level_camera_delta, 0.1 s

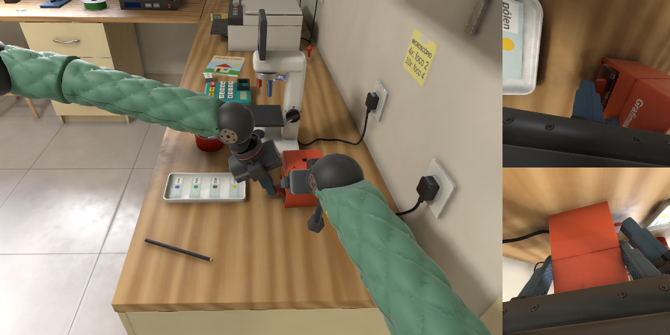R 134 509 568, -7 68 73, -100 0 -10, 90. L 57 552 590, 42 91 4, 90 -42 9, 0. Camera 583, 1 64 77, 100 -2 0

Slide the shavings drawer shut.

R499500500500499500520 L493496499500500500500
